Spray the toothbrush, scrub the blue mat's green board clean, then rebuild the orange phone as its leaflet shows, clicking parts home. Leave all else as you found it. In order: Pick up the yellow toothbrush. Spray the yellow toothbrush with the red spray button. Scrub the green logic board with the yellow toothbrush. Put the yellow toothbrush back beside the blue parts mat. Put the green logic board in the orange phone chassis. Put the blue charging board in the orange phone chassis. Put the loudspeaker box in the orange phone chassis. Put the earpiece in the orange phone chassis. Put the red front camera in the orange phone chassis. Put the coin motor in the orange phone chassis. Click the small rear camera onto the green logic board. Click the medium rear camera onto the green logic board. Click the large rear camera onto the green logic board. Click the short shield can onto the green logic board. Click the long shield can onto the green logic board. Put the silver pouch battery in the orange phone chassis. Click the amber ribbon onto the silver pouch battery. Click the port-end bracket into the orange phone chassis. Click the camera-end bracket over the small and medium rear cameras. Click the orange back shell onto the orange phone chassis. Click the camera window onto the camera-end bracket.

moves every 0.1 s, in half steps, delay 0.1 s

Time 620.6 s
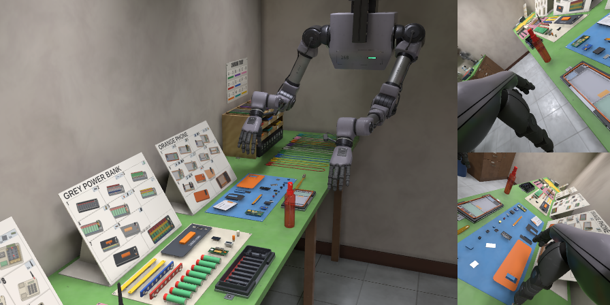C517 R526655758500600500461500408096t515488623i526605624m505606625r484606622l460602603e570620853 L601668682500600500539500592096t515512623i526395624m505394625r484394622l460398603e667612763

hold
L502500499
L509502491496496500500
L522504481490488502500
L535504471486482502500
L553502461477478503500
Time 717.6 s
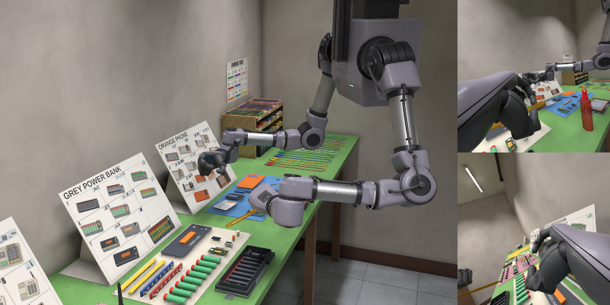C517 R485639634517527405412461473013t515526608i523566609m505544574r489540566l473538559e577625696 L527645580509565575562556445001t515466608i522445609m505455563r488457556l472460550e616616533

R492518497496504495500 L459490545530488484500
R491518495496504495500 L456490544530486484500
R491516495497504497500 L456492544529486483500
R491516495497504497500 L458492547531488482500
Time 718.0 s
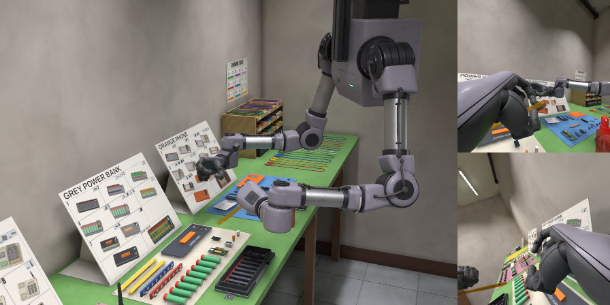C517 R483643634515523404410463477013t515526608i523566609m505544574r489540566l473538559e576625695 L518642590508546589573558464001t515466608i522445609m505455563r488457556l472460550e610622544

R492518497498502495500 L458490547531488482500
R493520494498502495500 L458490547529488483500
R492518492496504495500 L457490545529486483500
R493516490 L459492545529486483500
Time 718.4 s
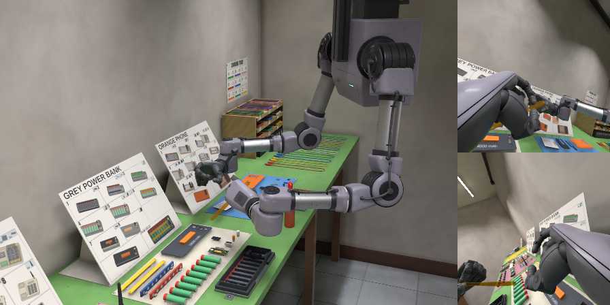C517 R481646633514521403408466479013t515526608i523566609m505544574r489540566l473538559e574624693 L510639599506526596582554481001t515466608i522445609m505455563r488457556l472460550e604625556

R495514489497502497500 L459492546529488483500
R496512486497502497500 L458490547530488484500
R498512486498502496500 L459492546529486483500
R500508485 L463492545528488483500
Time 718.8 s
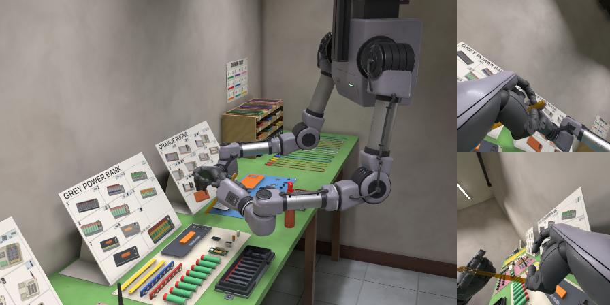C517 R480649630512517402407467483013t515526608i523566609m505544574r489540566l473538559e572624691 L499636611497501600590544502001t515466608i522445609m505455563r488457556l472460550e600627567

R502504484 L466492541526490484500
R501502487 L472494530519492489500
R500502491 L482496519512494492500
R500502496 L491498510506496495500
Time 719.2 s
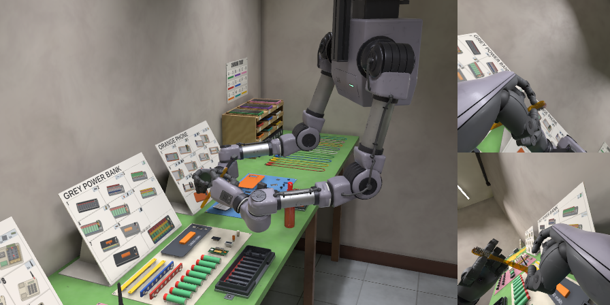C517 R480650627512517402407468483013t515526608i523566609m505544574r489540566l473538559e572624689 L492634618490484598593533515001t515466608i522445609m505455563r488457556l472460550e596627576

L494498507
hold
L500500500
hold
hold
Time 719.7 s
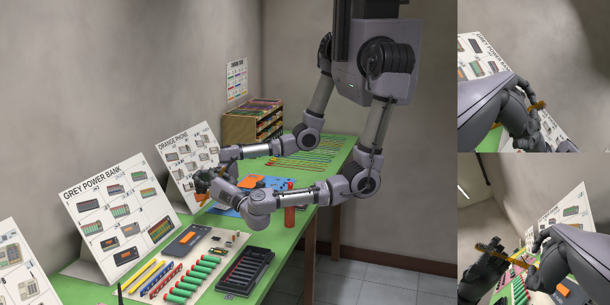C517 R480650626512517402407468483013t515526608i523566609m505544574r489540566l473538559e572624688 L491634620489483598594531516001t515466608i522445609m505455563r488457556l472460550e596627578

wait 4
R505502482504504500500
R507506466506506499500 L500500500502500499500
R507506462504506500500
R504506470
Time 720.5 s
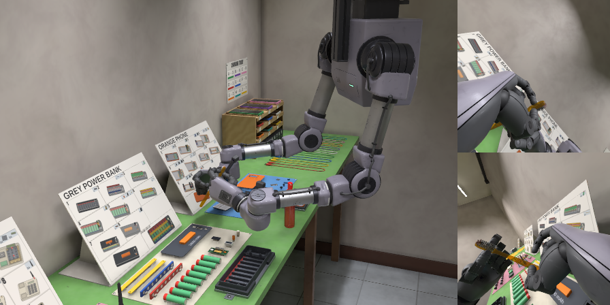C517 R481651623510520403406469484013t515526608i523566609m505544574r489540566l473538559e574625685 L492634620489482598594531517001t515466608i522445609m505455563r488457556l472460550e596627578

R501502482
R500502491
R500500496
hold
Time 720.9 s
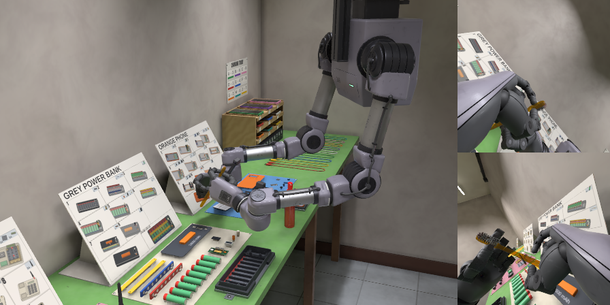C517 R481652619509521403406468485013t515526608i523566609m505544574r489540566l473538559e575625682 L491634619489482598594531517001t515466608i522445609m505455563r488457556l472460550e596627578

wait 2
Rt500504500i500497500
Rt500505500i499495500
hold
Rt500503500i499495500
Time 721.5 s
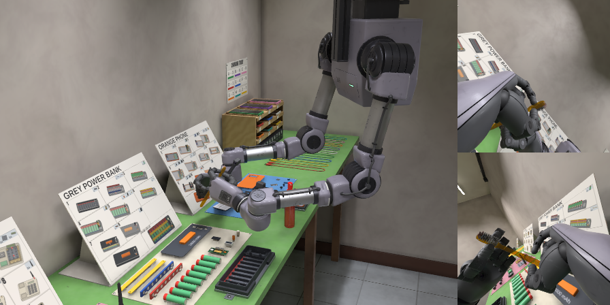C517 R482652618509521403406468485009t515529608i522563609m505544574r489540566l473538559e575625682 L492634620489482598594531517001t515466608i522445609m505455563r488457556l472460550e596627578

Ri499495500
Rt500502500i499495500
Rt500503500i499495500
Rt500504500i499495500
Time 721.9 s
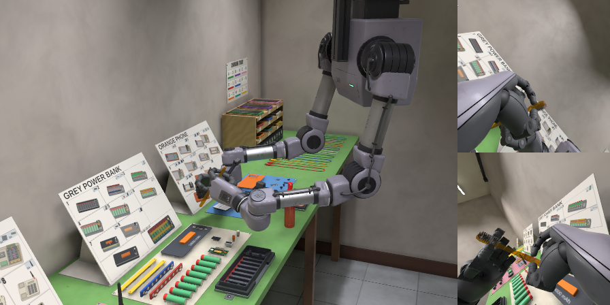C517 R482652618509521403406468485003t515532608i522557610m505544574r489540566l473538559e575625682 L492634620489482598594531517001t515466608i522445609m505455563r488457556l472460550e596627578

Rt500501499i500499499
Rt501504497i500496496m500500498r500500498l500500499
Rt501508495i499493494m500500497r500500497l500500497
Rt501509496i499492495m500500497
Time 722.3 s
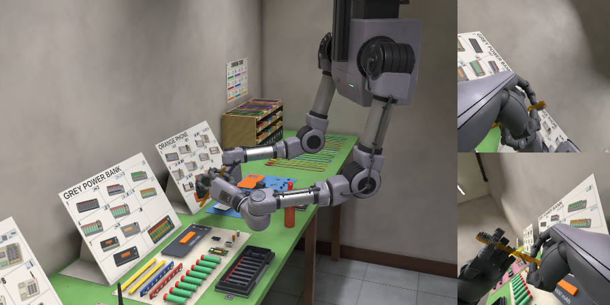C517 R482652618509521403406468485001t515533608i522555609m505544574r489540566l473538559e575625682 L492634620489482598594531517001t515466608i522445609m505455563r488457556l472460550e596627578

Rt501509497i499491496m500500497r500500497l500500498
Rm500500497r500500497l500500498
Rt502509496m500500497l500500498
Ri499491494m500500497r500500497l500500498
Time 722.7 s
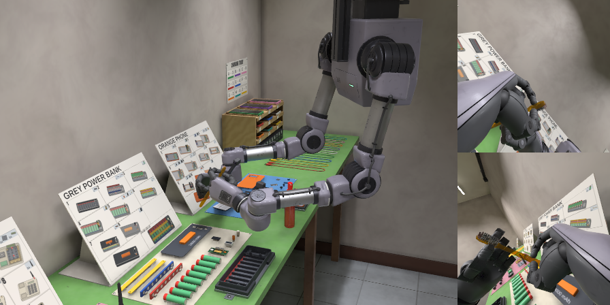C517 R481652618509521403406469485000t515534608i522554609m505544570r489540561l473538556e575625682 L492634620489482598594531517001t515466608i522445609m505455563r488457556l472460550e596627578

hold
Rm500500497r500501497l500501498 Lt501494498i499507495
Lt500501500i500501500
Rm500500497r500501498l500501498 Li500499500
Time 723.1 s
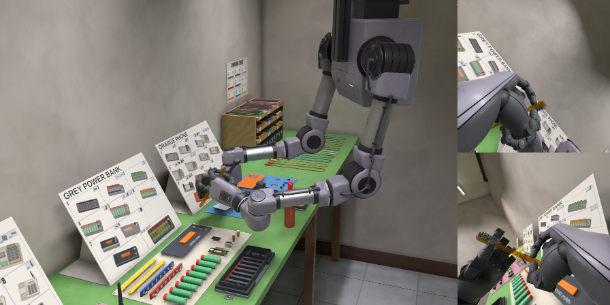C517 R481652618509521403406469485000t515534608i522554609m505544566r488541558l473538554e575625682 L492634619489482598594531517001t515466608i522445609m505455563r488457556l472460550e596627578

Lt500501500
Li500499500
Rm500501499r500502499l500501499 Lt500501500i500498500
Lt500505500i500495500m500500501
